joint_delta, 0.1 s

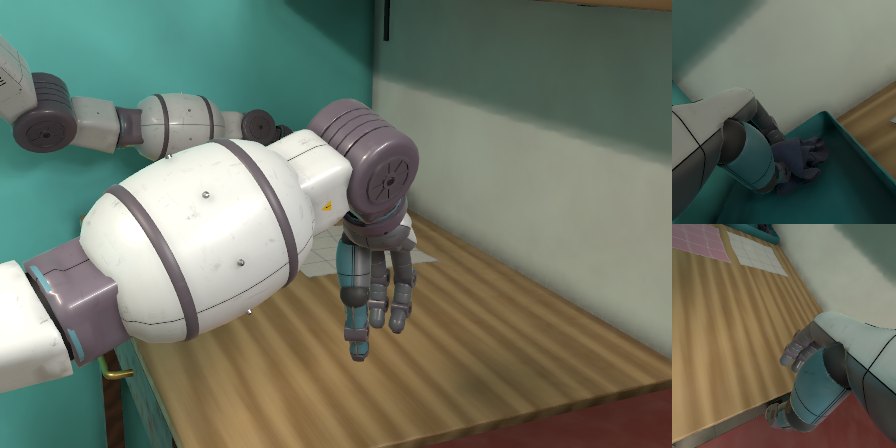R joints 22 46 -6 106 69 -77 -34, 594 -359 150, -1 0 -100, 64 77 -1, 61, tips 21 17 153, 30 99 154, 6 99 154. L joints 41 35 -11 54 53 -17 -21, 880 600 53, 50 9 -86, -86 -6 -51, 8, tips 14 -44 152, 27 -70 154, 7 -73 155. Torso joints 552. Base. Camera 288 -1158 543, 30 91 -30, 95 -31 1

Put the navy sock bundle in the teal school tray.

R501500499498500500499501t500500500i500500500m500500500 L485504491504535534479494t508500499i503494500m499493499 B500500500
